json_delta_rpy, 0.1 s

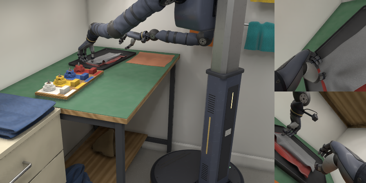R 664 17 88, 60 25 -76, 64 41 65, 33, tips 15 23 125, 21 70 125, 4 71 126, -12 71 122, -27 73 109. L 703 257 22, -11 -3 -99, -96 -26 12, 35, tips 15 -22 124, 21 -72 125, 4 -71 125, -13 -73 122, -28 -74 109. Base. Camera -973 1229 596, 72 -58 -38, -63 -78 0

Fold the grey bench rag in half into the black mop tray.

{"left": {"position": {"x": 0.3, "y": 0.1, "z": -1.3}}}
